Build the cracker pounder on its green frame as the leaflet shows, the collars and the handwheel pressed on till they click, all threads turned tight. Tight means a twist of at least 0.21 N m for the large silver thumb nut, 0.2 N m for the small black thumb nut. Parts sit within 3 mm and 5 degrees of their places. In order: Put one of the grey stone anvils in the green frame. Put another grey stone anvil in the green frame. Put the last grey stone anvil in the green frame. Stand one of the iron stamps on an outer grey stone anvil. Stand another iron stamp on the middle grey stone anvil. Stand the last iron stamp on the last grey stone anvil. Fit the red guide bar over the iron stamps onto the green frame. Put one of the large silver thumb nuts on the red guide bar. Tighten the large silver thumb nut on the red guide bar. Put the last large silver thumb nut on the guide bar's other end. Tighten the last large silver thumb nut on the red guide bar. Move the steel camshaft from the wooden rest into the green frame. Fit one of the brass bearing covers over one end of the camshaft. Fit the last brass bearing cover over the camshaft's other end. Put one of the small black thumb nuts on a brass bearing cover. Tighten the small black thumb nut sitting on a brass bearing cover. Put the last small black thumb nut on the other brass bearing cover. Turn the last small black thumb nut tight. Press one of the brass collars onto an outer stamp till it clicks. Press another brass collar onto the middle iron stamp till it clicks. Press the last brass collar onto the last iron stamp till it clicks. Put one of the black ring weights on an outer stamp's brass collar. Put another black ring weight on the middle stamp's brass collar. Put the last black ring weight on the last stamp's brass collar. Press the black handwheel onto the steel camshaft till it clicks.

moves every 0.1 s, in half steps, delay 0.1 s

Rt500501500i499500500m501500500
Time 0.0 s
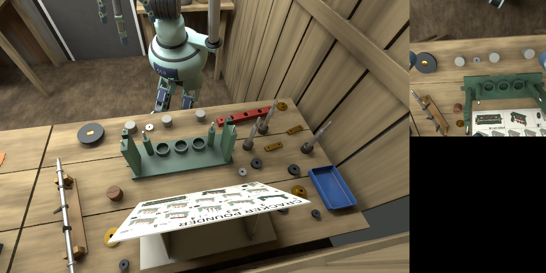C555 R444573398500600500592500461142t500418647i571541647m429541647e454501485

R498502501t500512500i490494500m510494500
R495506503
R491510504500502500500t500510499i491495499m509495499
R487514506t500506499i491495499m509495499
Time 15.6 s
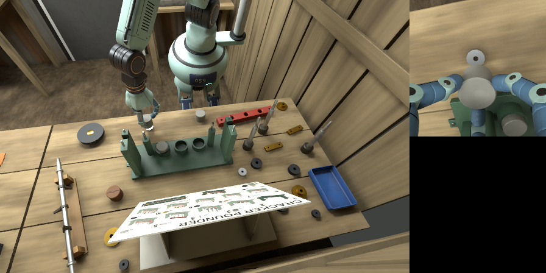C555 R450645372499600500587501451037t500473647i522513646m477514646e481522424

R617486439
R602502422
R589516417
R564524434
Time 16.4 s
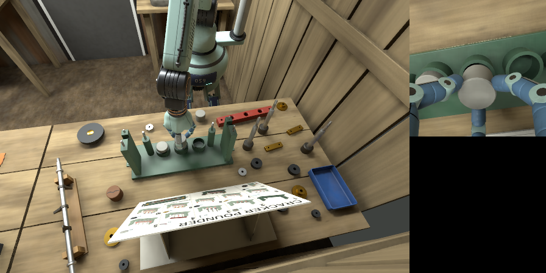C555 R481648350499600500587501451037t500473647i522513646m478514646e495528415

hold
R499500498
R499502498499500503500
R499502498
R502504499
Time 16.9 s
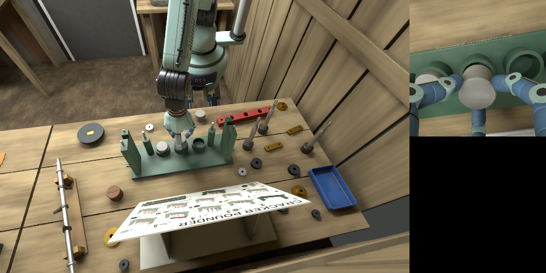C555 R481648350499600500587501451037t500473647i522513646m478514646e495528415

R500506500
R500506500
R500508500
R500510500
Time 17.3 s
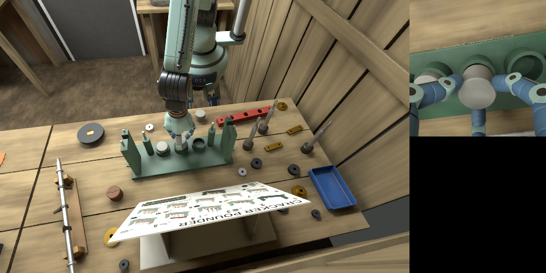C555 R481649350498600500587501451037t500473647i522513646m478514646e495529414

R500508500
R500508500
R500510500
R500510500
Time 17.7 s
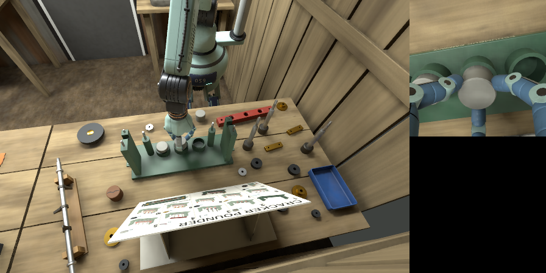C555 R481651350498600500587501451037t500473647i522513646m478514646e495529413

R500508500
R500508500
R500510500
R502510499
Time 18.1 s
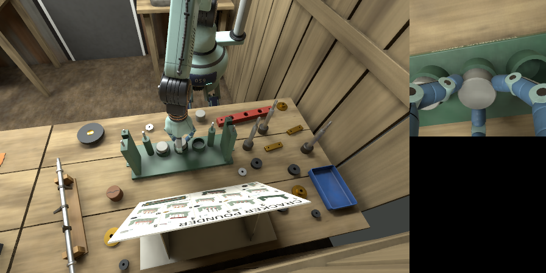C555 R481654350498600500587501451037t500473647i522513646m478514646e494531412

R502508499
R500508500
R500508500
R500506500
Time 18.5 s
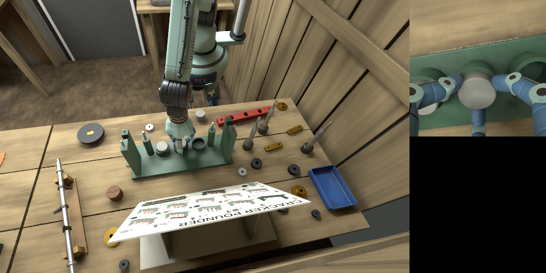C555 R481656350498600500587501451037t500473647i522513646m478514646e494532411

Ri475487487m527482484
R500504500501500502500
hold
hold
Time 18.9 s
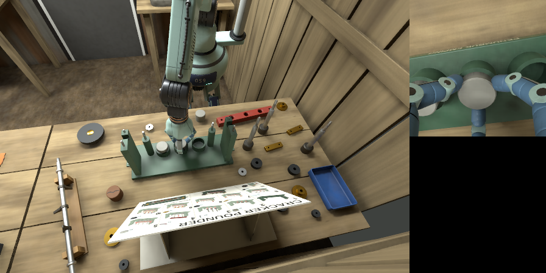C555 R481656350498600500587502451037t500473647i522513646m478514646e495532411

Rt500517493i480490491m521486489
R500502500t500506498i493496498m508495497
Rt500499500i501500500m499500500
R500498500t500497500i503502500m498502500
R503482507t500496500i504503500m496502500
R509464520500498500500t500488500i511506500m489506500
R525458552500494500500t500490499i509505500m489505499
R539466586501490497500t500495499m493503499
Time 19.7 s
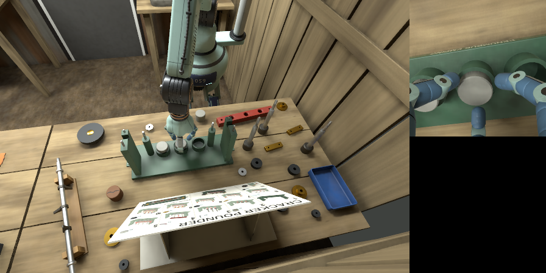C555 R482652352498600500588502452051t500466647i528516646m472517647e495529414

R545488607501486497500t500499500i502501500m498500500
R548508619501484497500
R547516617501484497500
R545516607502486499500m501500500
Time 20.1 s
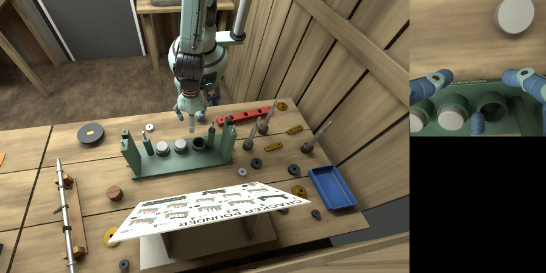C555 R493649377499600499592500462064t500460647i534520646m465520647e501515430

R533518578502492499500
R521522550502496499500
R509514523
R503506507502498499500
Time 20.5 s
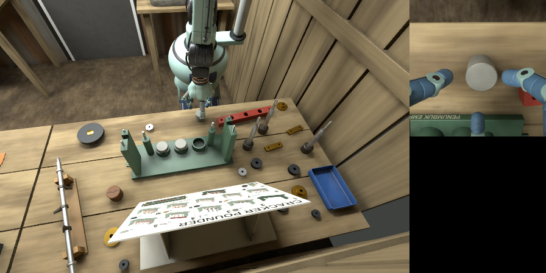C555 R499653391499600499594500467063t500460647i534520646m466520647e502514433

R500500500
hold
hold
hold
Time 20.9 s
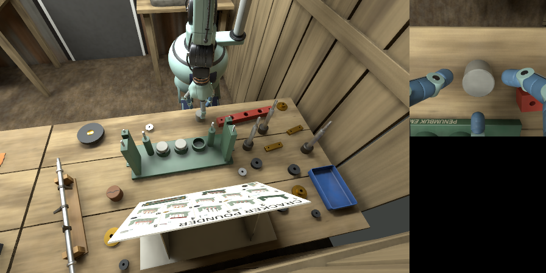C555 R500653392500600500595500468063t500460647i534520646m466520647e503514433

R502516499t500505500i496498500m504497500
R504530498
R503530496t500505500i496498500m504497500
R500522500t500505500i496498500m504498500
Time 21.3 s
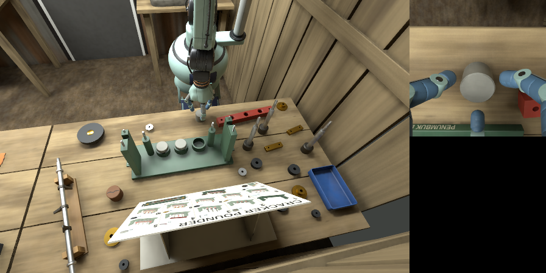C555 R500658392500600500595500468056t500464647i531518646m469518647e503516430

R500512500500502500500t500505500i496498500m504498500
Rt500505500i496498500m504498500
R500500500t500505500i496498500m504498500
Rt500505500i496498500m504498500
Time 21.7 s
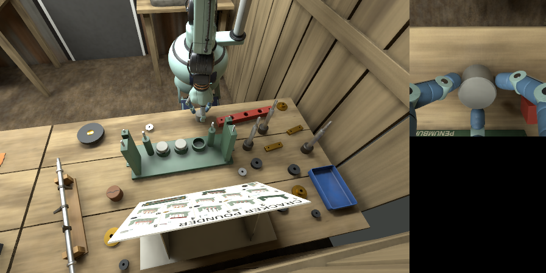C555 R500660392500600500594500467045t500470647i526516646m473515646e503518427

Rt500500499i497498500m504498500
Ri501500500m501499500
Rt500510497i491494496m510494496
R499498498t500518494i481488491m520489491
R497486490t500523491i473485486m527485485
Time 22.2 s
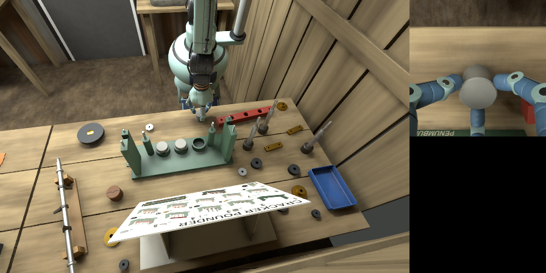C555 R500660392500600500594500467039t500473646i524514646m476514646e503517427

R497474475500498500500
R493464448500494500500
R487458422500488500500i475484486
R487456402500484500500
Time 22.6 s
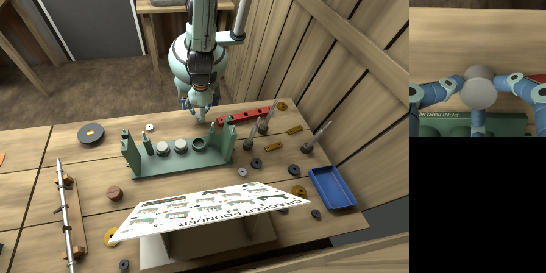C555 R498652381500600500596500471037t500474646i523515646m477514646e502517428

R489460394500482500500
R498468394500484500500
R506480406500488500500
R508498429497492499500
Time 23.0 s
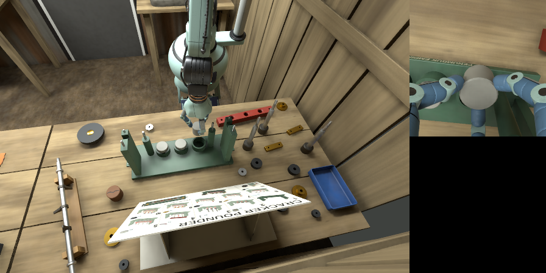C555 R498646359500600501599500483037t500474646i523514646m477514646e502522421

R507512459
R503510483
R501504497500500500500
hold
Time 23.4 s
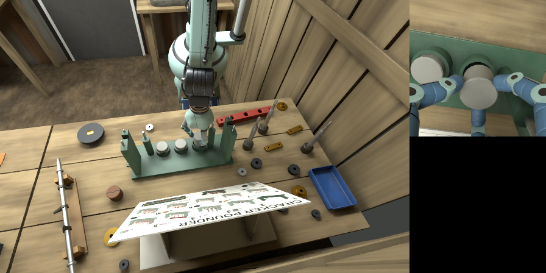C555 R498648353500600500599500484037t500474646i523514646m477514646e502526417

hold
hold
R499500498499500503500
R499502498
R499504498499500503500
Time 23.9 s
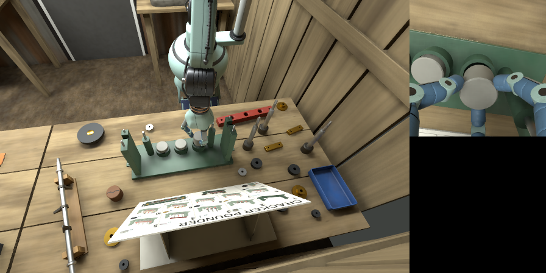C555 R498648353499600500599501484037t500474646i523514646m477514646e502526417

R499506498
R500508500
R500508500
R500508500
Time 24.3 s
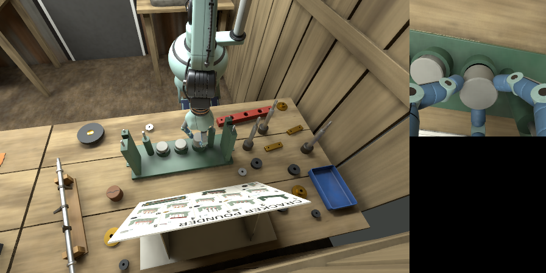C555 R498650353498600500599502484037t500474646i523514646m477514646e502526416

R500510500
R500510500
R500510500
R500510500
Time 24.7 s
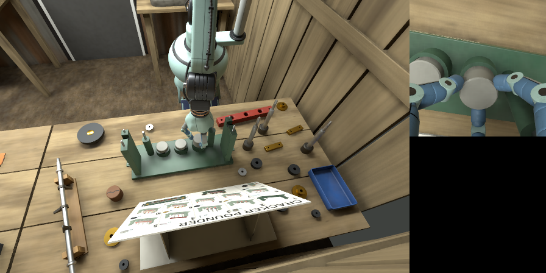C555 R498652353498600500599502484037t500474646i524514646m478514646e502528415

R500510500
R502508499
R500508500
R500510500t500522490i474485486m524485486
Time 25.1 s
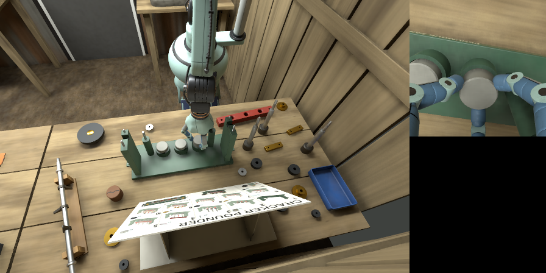C555 R498654353498600500599502484037t500474646i524514646m478514646e502529414

R500510500
R500508500
R500508500
hold
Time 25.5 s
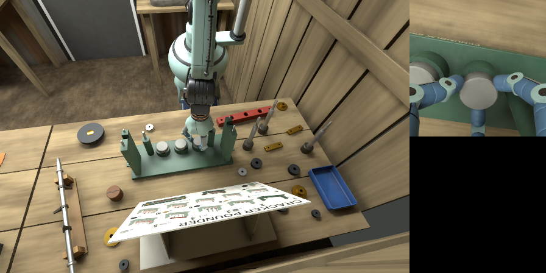C555 R498656353498600500599502484037t500474646i523515646m477514646e502530413

R500504500
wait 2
Rt500511496i486492495m513493495
R500502500t500499500i499500500m501500500
Rt500498500i502501500m498501500
R500498500t500496500i503502500m497502500
R500484500t500492500i507504500m494503500
R500470500t500492500i507503500m494503500
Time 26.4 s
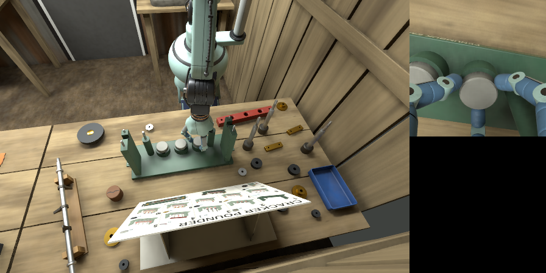C555 R498655353498600500599502484044t500470646i526516646m474515646e502529414

R500464500t500495500i504501500
R500466500t500499500
R500478500
hold
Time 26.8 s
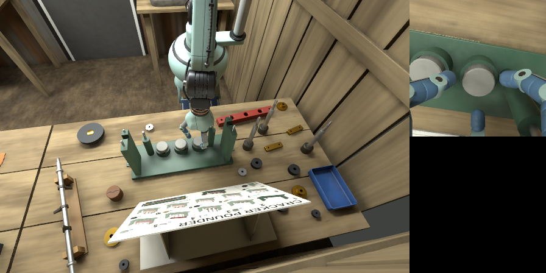C555 R498648353498600500599502484056t500464646i532518646m469518646e502526417

hold
hold
R503480501t500511500i491495500m510494500
R506454504t500512500
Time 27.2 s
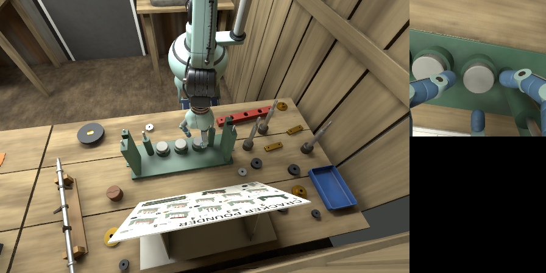C555 R498648353498600500599502484055t500465646i531518646m469518646e502526417

R510422506t500511500i490494500m510494500
R515398508t500505500i496498500m504497500
R530384508i496498500m502499500
R547384506t500504498i495497498m505497498
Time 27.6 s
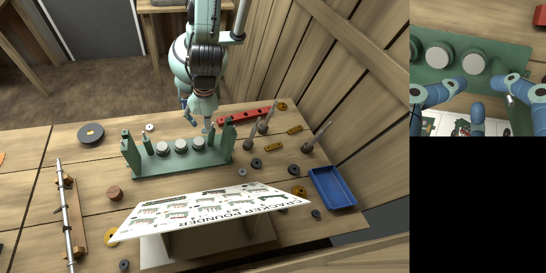C555 R502625355498600499599502484031t500478647i521512646m480512647e504516429

R575406504t500500501i498499500m501500500
R601432503504500498500t500499501
R620468500t500498501
R626496500
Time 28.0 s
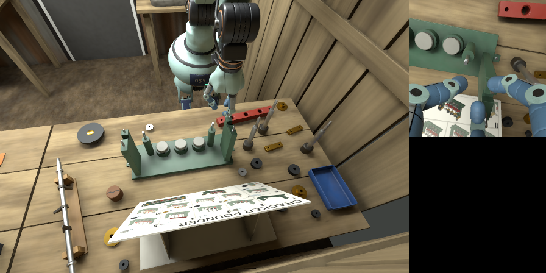C555 R523610355498600500599502484028t500478647i519511646m481511646e509513434

R624516500
R611528500
R580532500500500496500
R550528498
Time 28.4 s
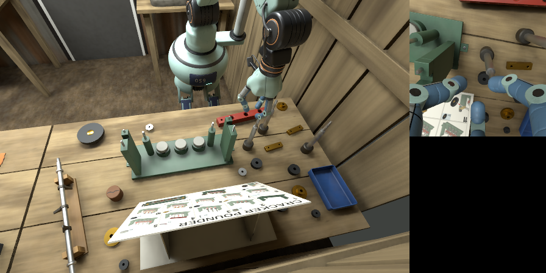C555 R545614356498600501599502484029t500477647i519511646m481511646e516517431

R522516500
hold
R500502500
hold
hold
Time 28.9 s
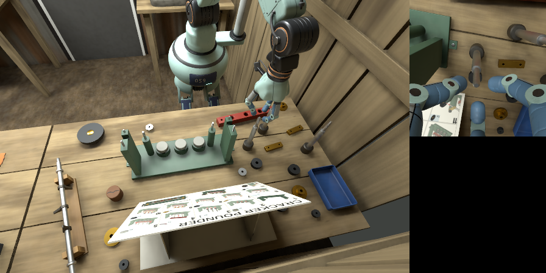C555 R549617356500600501599500484029t500477647i519511646m481511646e519519429

hold
R497514499t500506499i497498500m504497500
R497528499498498501500
R497540499t500505500i496498500m504497500
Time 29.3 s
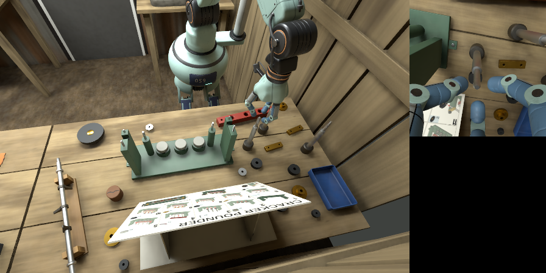C555 R549619355500600500599500484024t500481646i518510646m483510647e519519428

R499544498t500504500i496498500m504498500
R500540500t500504500i496498500m504498500
R500526500t500504500i496498500m504498500
R500512500t500504500i496498500m504497500
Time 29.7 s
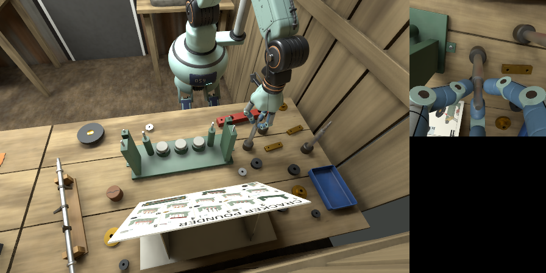C555 R549628355500600500599500485012t500487646i513508646m488507647e520522425

Rt500504500i496497500m504497500
Rt500502500i496497500m505497500
Rt500501500i500499500m501499499
Rt500505497i493496496m508496495
Rt500511494i487493491m514492491
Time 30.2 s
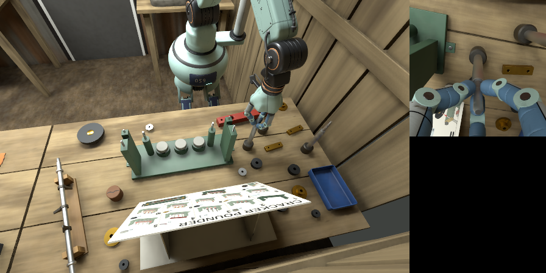C555 R549629355500600500599500485007t500489647i511506647m490505647e520522425

Rt500514492i483490488m518490488
hold
Ri484491490
R498496501
R495492503
R487488506
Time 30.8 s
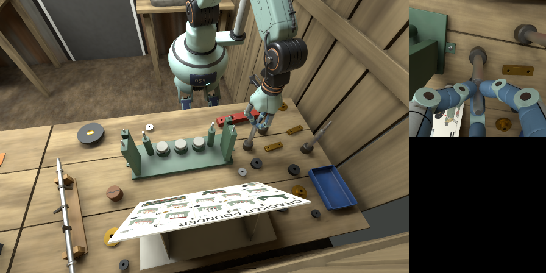C555 R548629355500600500599500485005t500490646i509506646m491505646e520521425

R478482510
R464474517
R452466525
R435462531
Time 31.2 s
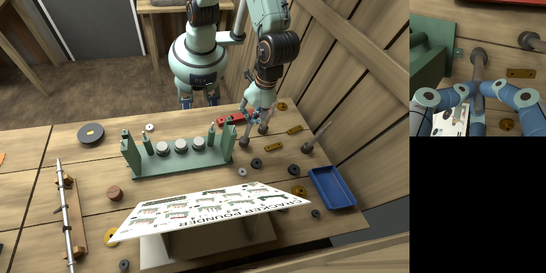C555 R542625358500600500599500485005t500490646i509506646m491505646e517519428

R420462536
R405464537
R395464535
R390464524
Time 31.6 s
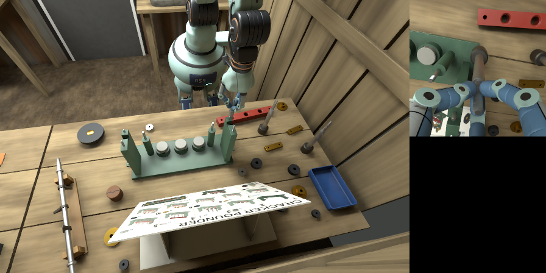C555 R521617367500600499599500485004t500490646i509506646m491505646e507510441

R384466511
R384472493501502502500
R384478476
R389484458
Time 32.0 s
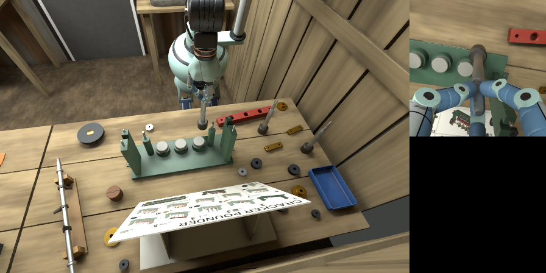C555 R498611367500600500599499484004t500490646i509506646m491505646e503508445

R395490448
R406494443
R416496445500500500500
R429502450
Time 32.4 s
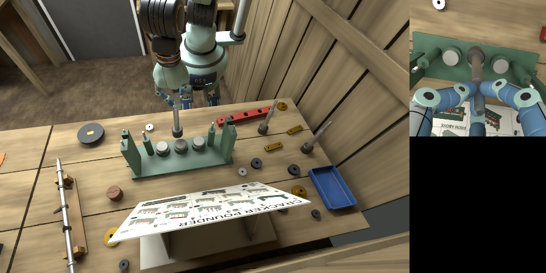C555 R475610354501600500599499484004t500490646i509506646m491505646e495514433

R443506461
R462506472
R475506481
R486504489i484490489m516490489
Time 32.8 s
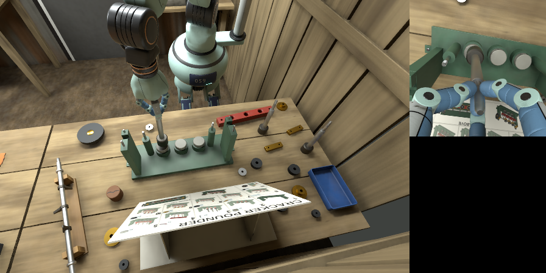C555 R466611348501600500599499484004t500490646i509506646m491505646e491518427

R493502495
hold
hold
hold
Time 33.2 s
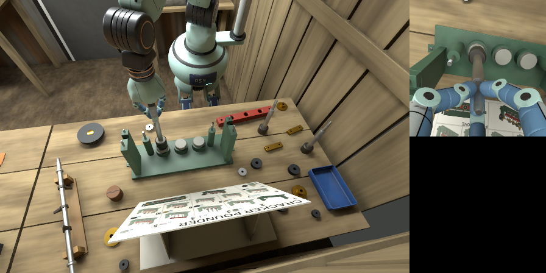C555 R464612347500600500599500484004t500490646i509506646m491504646e490520425

hold
R500498500
R500500500
R498502501
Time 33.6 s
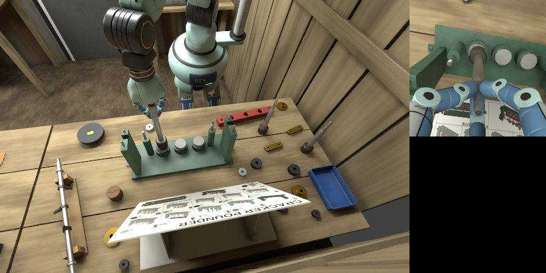C555 R464613347500600500599500484004t500490646i509506646m491504646e490520425

R498502501
R500502500
R500504500
R500504500
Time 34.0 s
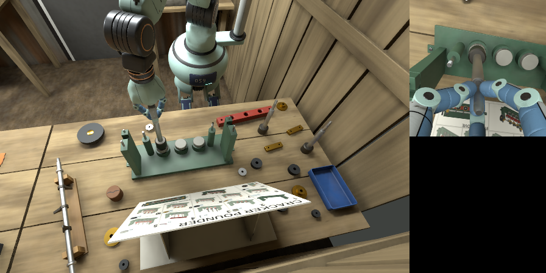C555 R464614347500600500599500484004t500490646i509506646m491504646e489520424

R500502500
R500502500
hold
R500502500
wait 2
R500504500t500506497i492494495m508495495
R500502500t500500501i499500500m501500500
Rt500498500i502501500m498501500
R500498500t500496500i503502500m497502500
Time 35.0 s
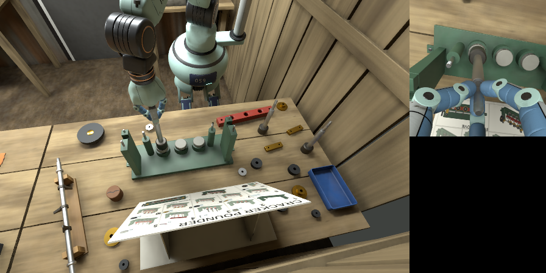C555 R464615347500600500599500484007t500489647i510506646m490505647e489521424

R501478502t500490500i509505500m490506500
R504452505t500490500i510505500m490506500
R511420508i506503500m493504500
R525400515
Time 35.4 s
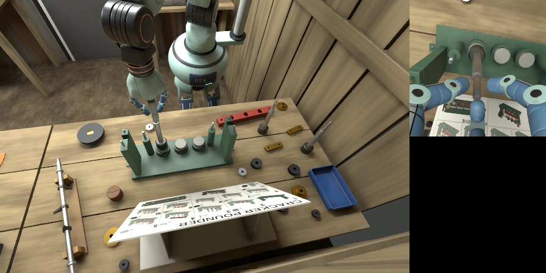C555 R465608348500600500599500484026t500479646i519511646m482510646e490519426

R563422525
R602466533
R622504537
R629522538
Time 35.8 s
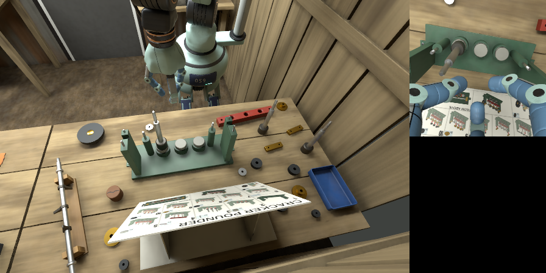C555 R484595354500600500599500484029t500478646i519511646m480511646e498511438

R629528538
R629528538
R628530536502500499500
R629530534
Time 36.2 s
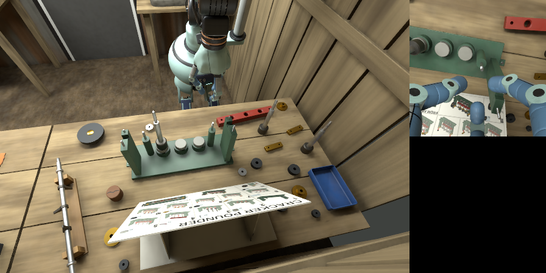C555 R509601362499600500599501484029t500478646i519511646m480511646e504509443

R631532533
R628530532
R631532533
R630532531
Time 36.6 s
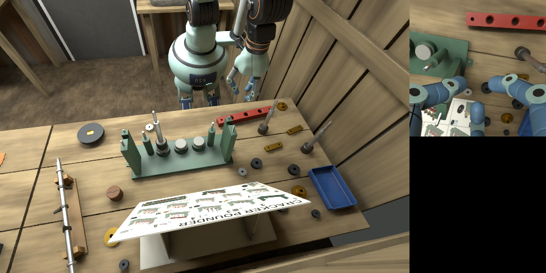C555 R537607369499600500599501484029t500478646i519511646m480511646e510509444

R627532530
R615532527
R583534520
R547532511
